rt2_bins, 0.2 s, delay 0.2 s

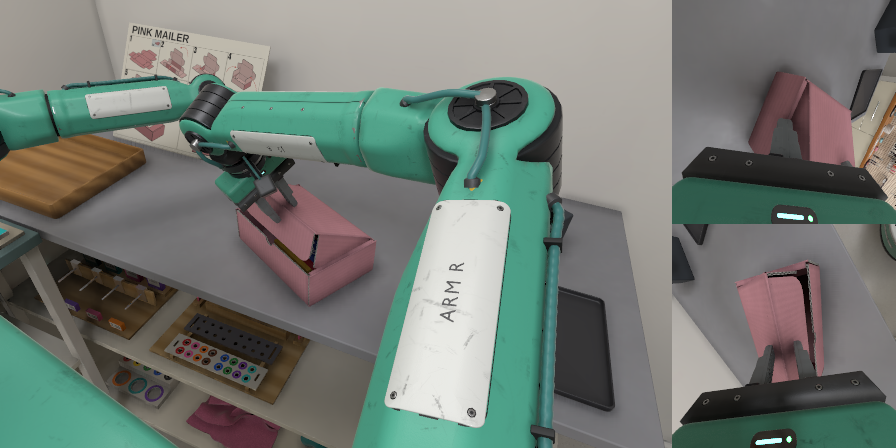R 581 151 988, 44 -16 -88, -83 29 -47, 29. L 672 260 934, 3 -61 -80, -3 -80 60, 0. Base. Camera 99 -220 1423, 69 38 -61, 51 -86 4

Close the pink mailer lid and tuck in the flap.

0 128 128 124 128 127 128 184 128 128 128 128 128 128 255 128 128 128
